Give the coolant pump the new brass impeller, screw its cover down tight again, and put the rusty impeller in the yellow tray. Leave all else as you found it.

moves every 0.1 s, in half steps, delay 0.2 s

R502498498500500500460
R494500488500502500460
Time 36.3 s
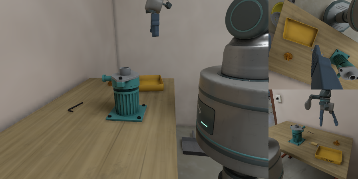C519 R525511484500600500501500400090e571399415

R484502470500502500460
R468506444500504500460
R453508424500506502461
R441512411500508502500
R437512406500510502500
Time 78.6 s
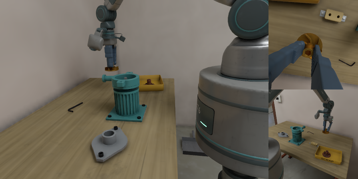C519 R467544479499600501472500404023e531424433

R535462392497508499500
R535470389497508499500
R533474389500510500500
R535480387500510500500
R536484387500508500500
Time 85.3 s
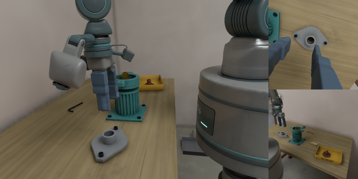C519 R477557358501600501478501402055e530414373

R502534500
hold
hold
hold
hold
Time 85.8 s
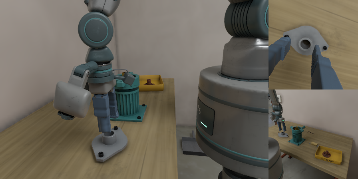C519 R477566357500600500482500402055e524419371

hold
R501498504
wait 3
R502522500
R502546498
R502556498
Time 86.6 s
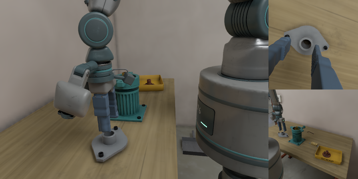C519 R477566357500600500481500402055e523420371

R502544500
R503526506
R503512507
R503502507
hold
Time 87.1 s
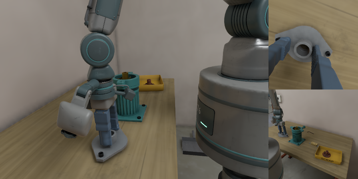C519 R477577357500600500482500402055e516427369

hold
R502498502500500500460
R502498502500500500460
R502498502500500500460
R502498502500500500490
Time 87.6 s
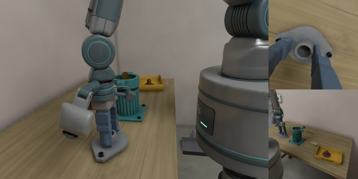C519 R477577358500600500481500402042e516427369

R502498502500500500490
R502498502500500500490
hold
hold
hold
hold
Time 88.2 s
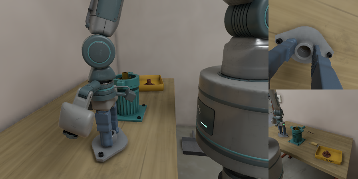C519 R477577358500600500481500402041e516427369

R500476502
R500450502500498500500
R498412502
R503372504502496500500
R501358506502496502500
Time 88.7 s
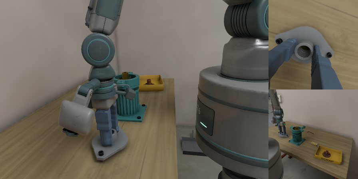C519 R477573358500600499482499402041e521422371

R501360508502494502500
R502370510
R502372514502494500500
R503384522
R507404531502496502500
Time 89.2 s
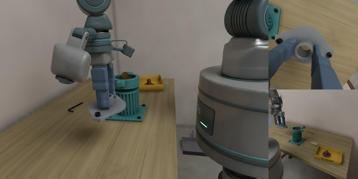C519 R478543359500600499485499401041e541407377

R511438551502496502500
R515466571502496500500
R522484594502496500500
R525488610502496500500
R529488617504496500500
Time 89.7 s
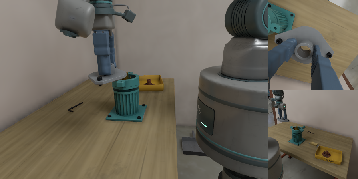C519 R480529370500600499490499401041e552401385

R530490618504496500500
R527494616504496500500
R528498610504496500500
R521502589
R516504561504498500500
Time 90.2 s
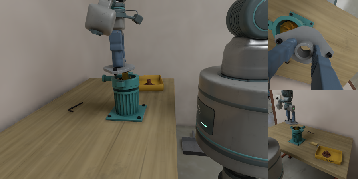C519 R486530399500600498494498400041e556400394

R508498530
R503492510
hold
R502486498
hold
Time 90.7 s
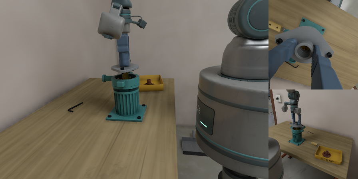C519 R489532410500600499495499400041e555400397

R502486500504500502500
R502488500
R502498498504500500500
R502510498504500500500
R500514498
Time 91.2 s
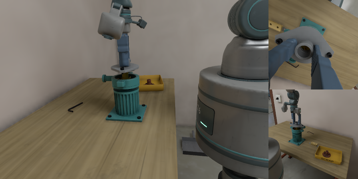C519 R489532410500600499495499400041e555400397

R502510498
R502504500
R504500500
R502494500
hold
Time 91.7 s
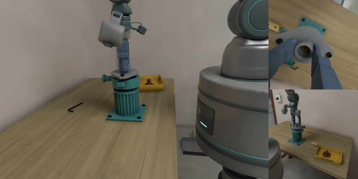C519 R489538410500600500495500400041e550402398

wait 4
R502486498
hold
hold
R504488498
hold
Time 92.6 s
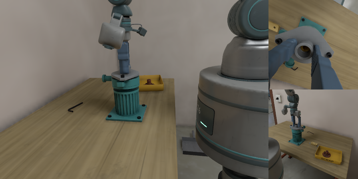C519 R489539409500600500495500400041e550402398

hold
R498486500504514500500
R496486502504526500500
R498486500502522500500
R500488500502508502500
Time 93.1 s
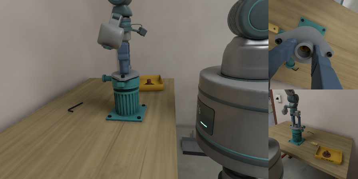C519 R488539409500600501486501401041e550402397

hold
hold
R504486499
hold
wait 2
R504486499
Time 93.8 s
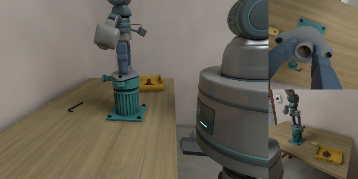C519 R488539410499600500482500402041e550402398

hold
hold
R502490500
R502494500
R502496500
R502496500502502500500
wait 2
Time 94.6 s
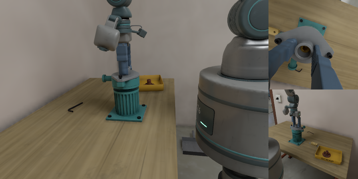C519 R488540410500600500482500402041e549403398

R504490499504500499500
hold
hold
R504500499500500500512
hold
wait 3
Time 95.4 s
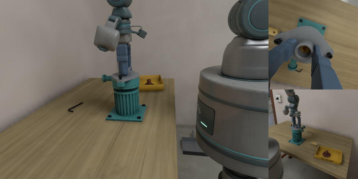C519 R488540410499600500482500402049e548403398

hold
R502498498
R501494494
R500484492
R501468494
R504456499
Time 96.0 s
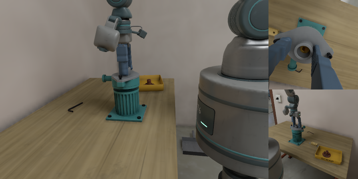C519 R488540409500600500482500402053e549402397

R504452501
R507454515500500500468
R513462534
R521474557
R528488570
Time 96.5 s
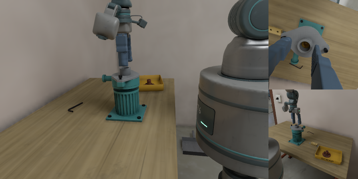C519 R489530410499600500482500402053e557399397

R528502570
R524518561
R516532542
R510544520
R505546505
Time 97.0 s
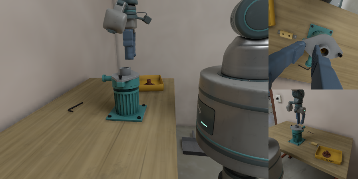C519 R494530426499600499482499402021e557400402

R504542497502500500500
R502530498
hold
hold
hold
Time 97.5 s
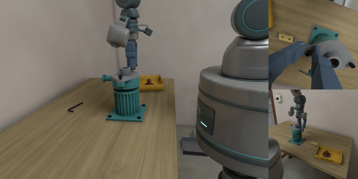C519 R495541428500600500482500402021e551403405

hold
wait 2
R502498498
R500498498
hold
hold
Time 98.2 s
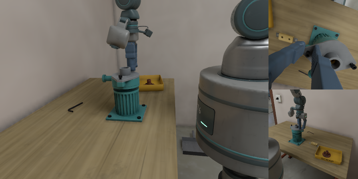C519 R495541428500600500482500402021e551403405

hold
R502498512
R496498523
R474500525
R451498522
R449498512
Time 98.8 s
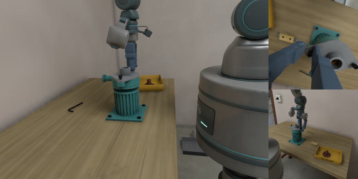C519 R494541429500600500482500402021e549403407

R471496497
R523496483
R561496480
R555498498
R518498519
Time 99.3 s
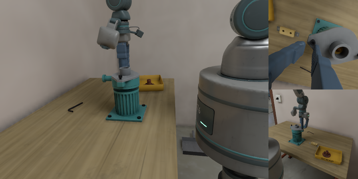C519 R490541429500600500481500402021e549403406

R472500524
R448500524
R449500512
R473498497
R524498485
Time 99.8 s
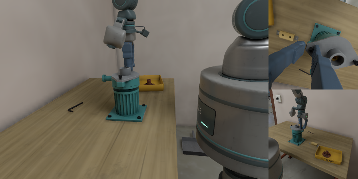C519 R489541430500600499482499402021e546405407

R559496480
R553496498
R518498517
R472500526
R448500524
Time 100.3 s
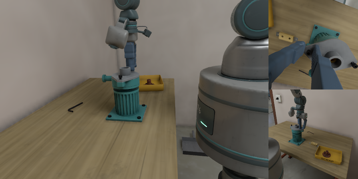C519 R495540429499600500481500402022e551403406

R445500512
R471498497
R524498485
R559496480
R553496498
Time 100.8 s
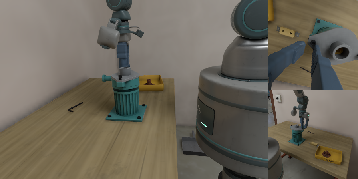C519 R486541430500600500481500402021e547405407

R518498517
R472500524
R449500522
R445500512
R471498497
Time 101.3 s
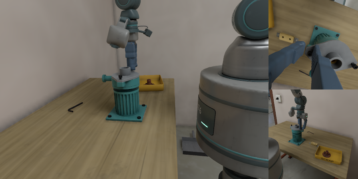C519 R492540429500600499482499402021e548404407

R522498486
R559496480
R553498498
R518498517
R472500526
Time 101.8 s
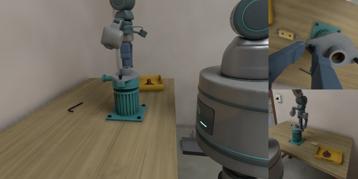C519 R494541428500600500482500402021e551403406

R448500524
R447500512
R471498497
R524498485
R559496480
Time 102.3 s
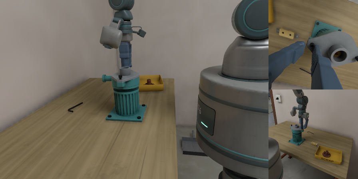C519 R487541430500600499481500402021e546405407

R553496498
R518498517
R472500526
R450500524
R447500512
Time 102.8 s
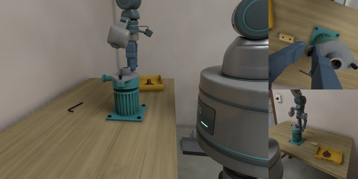C519 R494540429500600500482500402021e550403406

R471498497
R522498486
R559496480
R553496498
R518498517
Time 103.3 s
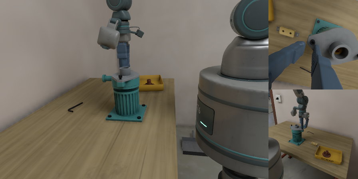C519 R490541429500600500481500402021e549403406

R472500526
R447502522502498500500
R449500508502486500500
R468498494502472502500
R516498487500464502500
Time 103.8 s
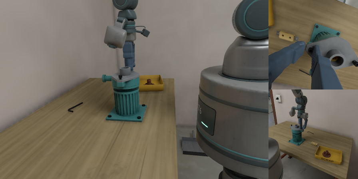C519 R490541430501600500483500401021e546405407

R557498490500462502500
R548496510500464502500
R509498526500470500500
R476500524500496498500
R467502519502522500500
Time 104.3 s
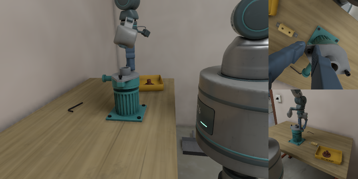C519 R495540430499600500513500401021e550403407

R465502519504540503500
R468500523506544505500
R471500525506544506500
R471500528506544506500
R473500529505546505500
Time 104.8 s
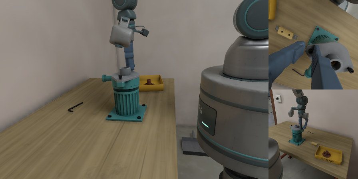C519 R493540429503600498492498400021e547405408

R474500532507544507500
R480500532508530506500
hold
hold
hold
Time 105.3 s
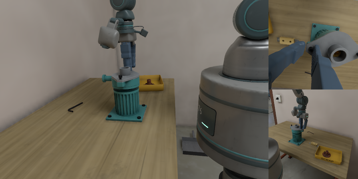C519 R491541430502600498463499407021e547405408

R478496516
R469492504
R474480500
R491466493
R504454488503498501500
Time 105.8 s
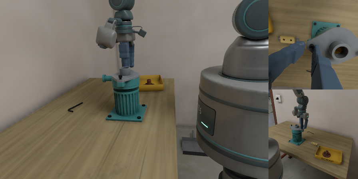C519 R487540431501600499462499407021e546405407

R503450481501496502500
R502458462500492500500
R503466443500490500500
R503478430500490500500
R505486424500490500500
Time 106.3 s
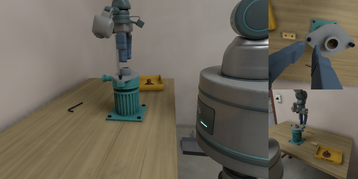C519 R487530425500600500466500406021e554401401

R503494423500488500500
R505498423498488501500
R503500426498488501500
R505504428498490501500
R505516439498490500500
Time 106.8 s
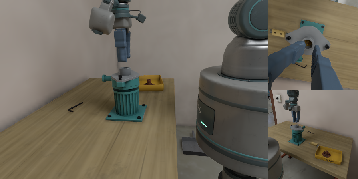C519 R488528407500600501475501403021e557399394

R504528454498492500500
R501538475
R502542491
R502542500
R502534502500500500500
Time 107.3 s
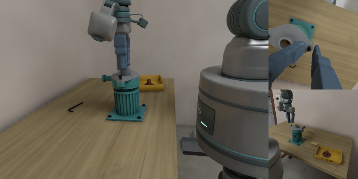C519 R488535395500600501481501402021e552401392

R502520500
hold
hold
hold
hold
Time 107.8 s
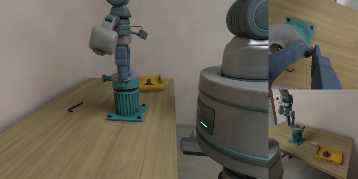C519 R488541395500600501481501402021e548402392

hold
R501498514
R495498525
R473498528
R452498524
R449498512
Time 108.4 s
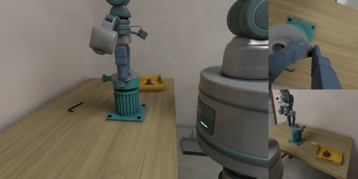C519 R487541397500600500482500402021e547403393

R473496497
R524496485
R562496482
R555498499
R518498519
